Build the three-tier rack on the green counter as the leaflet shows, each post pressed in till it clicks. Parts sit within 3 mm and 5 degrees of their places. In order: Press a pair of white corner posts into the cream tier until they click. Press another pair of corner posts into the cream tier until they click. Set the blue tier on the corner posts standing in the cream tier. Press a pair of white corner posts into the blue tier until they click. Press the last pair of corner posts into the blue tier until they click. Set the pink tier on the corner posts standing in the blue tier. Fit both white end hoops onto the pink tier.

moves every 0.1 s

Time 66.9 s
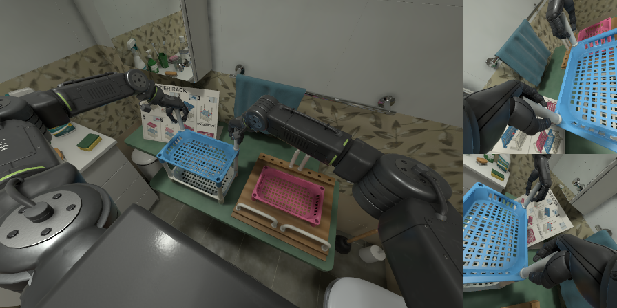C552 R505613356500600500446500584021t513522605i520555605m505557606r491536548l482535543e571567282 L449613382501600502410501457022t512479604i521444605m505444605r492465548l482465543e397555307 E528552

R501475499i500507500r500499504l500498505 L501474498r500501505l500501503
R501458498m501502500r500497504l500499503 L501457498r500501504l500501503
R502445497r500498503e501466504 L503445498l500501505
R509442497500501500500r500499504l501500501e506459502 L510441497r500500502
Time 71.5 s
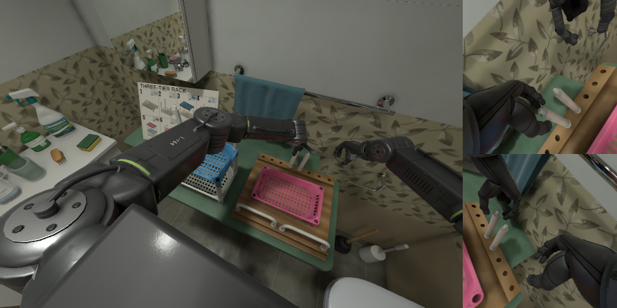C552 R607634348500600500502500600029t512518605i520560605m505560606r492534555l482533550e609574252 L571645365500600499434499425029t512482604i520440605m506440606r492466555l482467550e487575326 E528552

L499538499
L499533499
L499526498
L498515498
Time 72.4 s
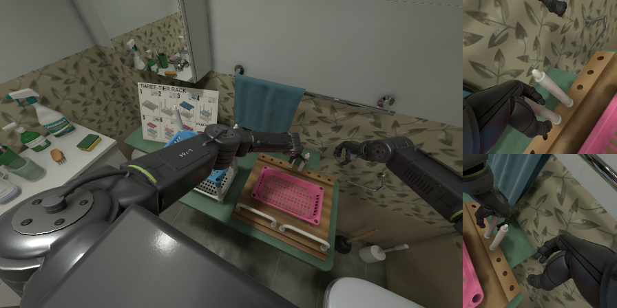C552 R607634348500600500502500600029t512518605i520560605m505560606r492534555l482533550e609574252 L571658365500600500434500425029t512482604i520440605m506440606r492466555l482467550e492583320 E528552

Lt500493501i500508500m500506500
Lt500490500i500510500m500506499
Lt500494500i500505500m500506500
Lt500497500i500502500m500503500
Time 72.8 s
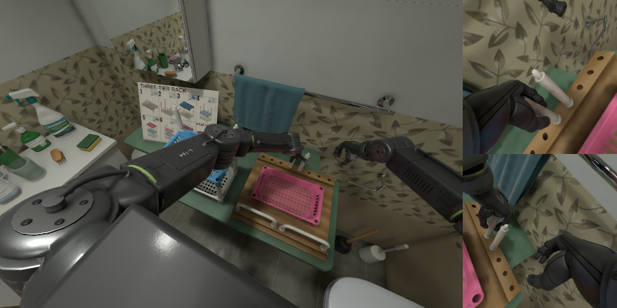C552 R607634348500600500502500600029t512518605i520560605m505560606r492534555l482533550e609574252 L571658365500600500434500425014t512475605i520448606m506448606r492466555l482467550e492583320 E528552

Lt501490497i499505498m499504498r500500499l500500499
Lt502484494i498508497m499506496r500500498l500500498
Lt502482493i498509497m499507496
L498497498t502482493i498510497m500507497r500500498l501500498
L498489499t502481492i499511496m500508497r500500498l501500498e500492505
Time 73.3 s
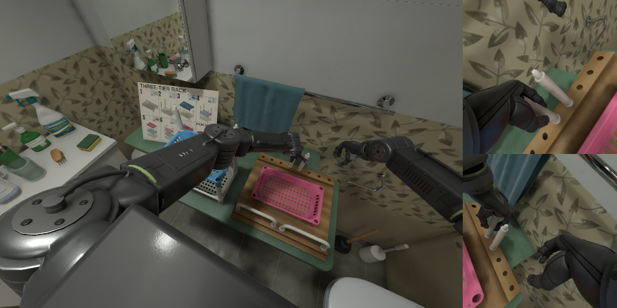C552 R607634348500600500502500600029t512518605i520560605m505560606r492534555l482533550e609574252 L571657365500600500434500425010t512472604i520449605m505449604r492466553l483467548e492583320 E528552

L498479499t503480492i498512496m500509497r500500498
L497466500r500500498l500500498
R497499500 L494456501t503478491m500510496r500500498l500500498
R489500503 L485451506t503475489i498514495m500510495r500500498
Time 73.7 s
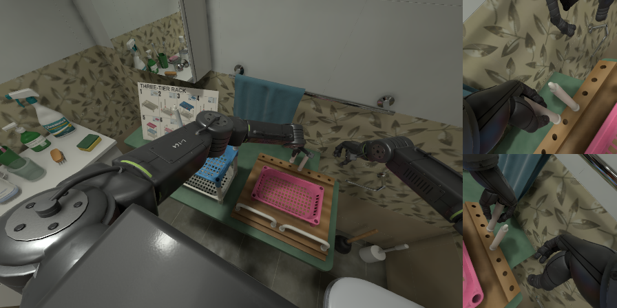C552 R606634348500600500502500600029t512518605i520560605m505560606r492534555l482533550e609574252 L570646366500600500434500425010t512472604i519449605m505450605r492466550l483467545e487577325 E528552

R479502508 L475451511t503474488i498514494r500500498l500499498
R470503512 L465454515t503476489r500499498e463472521
R465504515 L461456517t503477490i498512495
R462504516 L461459518t504478491i498511496m499509496l500499499
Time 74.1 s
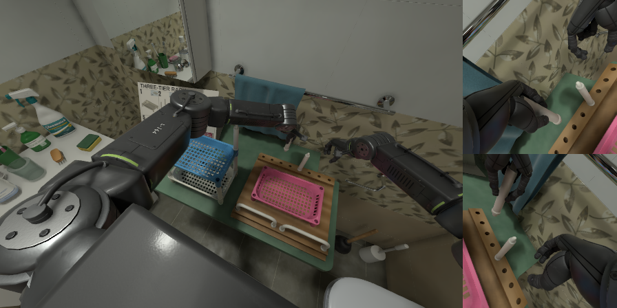C552 R597636353500600500502500600029t512518605i520560605m505560606r492534555l482533550e606575256 L559630371500600500434501425010t511472604i520450605m506449605r492465548l482466543e474567332 E528552

R462505516 L464462517t504479492r499499499
R463505516e477502523 L470468513t504480492i498510496
R465508515 L478476509m500508496
R474518511 L487486505t504481493r500499499
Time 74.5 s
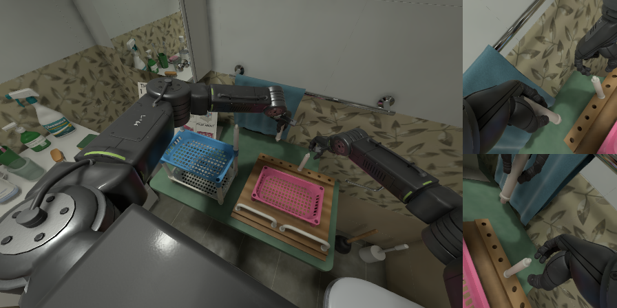C552 R584638359500600500502500600029t512518605i520560605m505560606r492534555l482533550e599576263 L550620376500600500434500425010t511472604i521450605m506449605r491464547l482465543e464561335 E528552

R484530505
R493539501
R498540499 Lm499508497
R500535498
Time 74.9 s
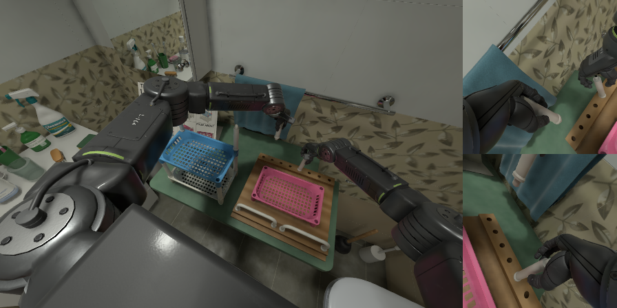C552 R581652360499600500502500600029t512518605i520560605m505560606r492534555l482533550e591582266 L549619376500600500434500425010t512472604i521450605m505449605r491464547l482465543e462561335 E528552

R500528497 Lt504480492
R499516498
R499507498
hold
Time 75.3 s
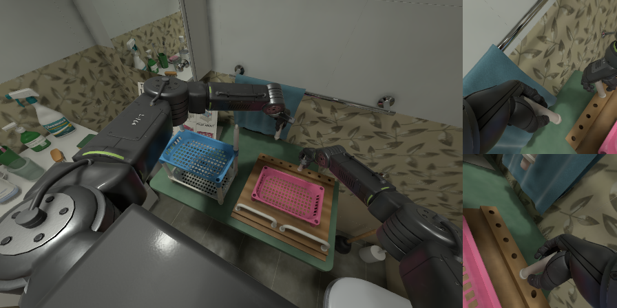C552 R582658360500600500502500600029t512518605i520560605m505560606r492534555l482533550e587586267 L549619376500600500434500425010t512472604i521450605m505449605r491464547l482465543e462561335 E528552

hold
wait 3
R500499497
Lt504479492i497511496m500508496
hold
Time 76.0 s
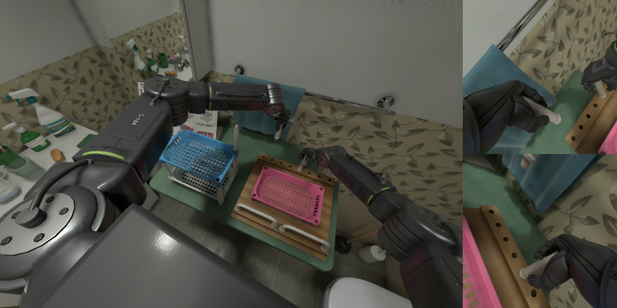C552 R582658360500600500502500600029t512518605i520560605m505560606r492534555l482533550e587586267 L549619376500600500434500425010t512472604i520450605m505449605r491464547l482465543e462561335 E528552

hold
Rt500503500i500497500m500497500
Rt500509500i500491500m500494500
Rt500506500i500494500
Rt500505500i500494500m500494500 Lt504480492
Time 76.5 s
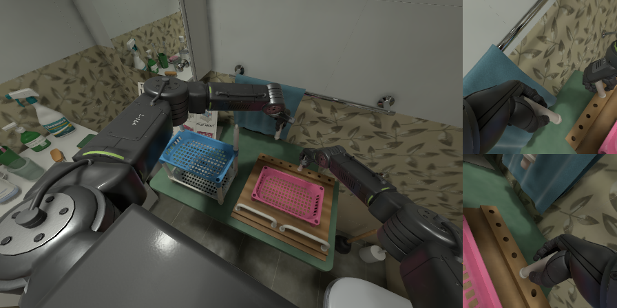C552 R582658360500600500502500600017t513525605i520554606m505555606r492534555l482533550e587586267 L549619376500600500434500425010t512472604i520449605m506449605r491464547l482465543e462561335 E528552

hold
Rt501508498i499495499m500496498
Rt502518494i498491497m499492496r500500498l500500498
Rt503527487i498487494m499488493
R500497498t503527487i498487494m499487493r500500497
